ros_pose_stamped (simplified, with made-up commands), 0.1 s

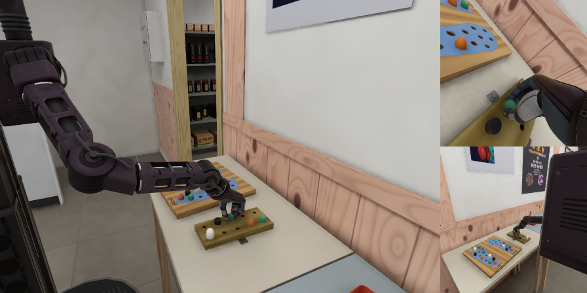R 481 -418 34, 0 0 -100, 100 10 0, 14, tips 12 26 105, 20 52 105, 5 52 106, -9 34 55, -18 33 50. Camera 100 -945 491, 52 79 -33, 83 -55 -2
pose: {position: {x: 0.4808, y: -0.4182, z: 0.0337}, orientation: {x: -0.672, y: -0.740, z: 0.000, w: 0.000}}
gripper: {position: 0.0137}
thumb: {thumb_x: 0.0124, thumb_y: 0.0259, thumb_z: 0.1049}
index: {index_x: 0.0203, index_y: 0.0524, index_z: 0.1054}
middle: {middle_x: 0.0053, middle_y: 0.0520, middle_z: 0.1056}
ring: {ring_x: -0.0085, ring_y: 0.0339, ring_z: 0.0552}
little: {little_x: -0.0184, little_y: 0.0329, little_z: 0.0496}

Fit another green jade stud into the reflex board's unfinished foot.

pose: {position: {x: 0.4807, y: -0.4182, z: 0.0333}, orientation: {x: -0.672, y: -0.740, z: 0.000, w: 0.001}}
gripper: {position: 0.0000}
thumb: {thumb_x: 0.0144, thumb_y: 0.0458, thumb_z: 0.0974}
index: {index_x: 0.0184, index_y: 0.0439, index_z: 0.1024}
middle: {middle_x: 0.0048, middle_y: 0.0434, middle_z: 0.1016}
ring: {ring_x: -0.0085, ring_y: 0.0339, ring_z: 0.0522}
little: {little_x: -0.0174, little_y: 0.0329, little_z: 0.0476}
